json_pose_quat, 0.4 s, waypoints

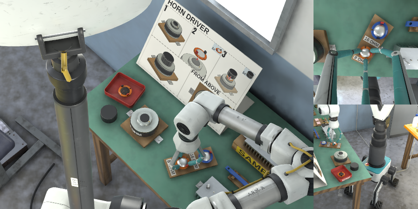R 414 -202 31, 0 0 -100, -88 -47 0, 35, tips 0 -24 198, 20 12 199, -21 12 198. Camera -304 -195 1630, 50 6 -87, 19 -98 3
{"arm": {"position": [0.414, -0.202, 0.031], "rotation": [0.000, -0.856, 0.517, -0.001], "gripper": 0.035, "thumb": [0.000, -0.024, 0.198], "index": [0.020, 0.012, 0.199], "middle": [-0.021, 0.012, 0.198]}}

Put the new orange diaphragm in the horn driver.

{"arm": {"position": [0.414, -0.201, 0.050], "rotation": [0.000, -0.837, 0.547, 0.001], "gripper": 0.020, "thumb": [0.000, -0.013, 0.196], "index": [0.004, 0.003, 0.194], "middle": [-0.005, 0.003, 0.194]}}
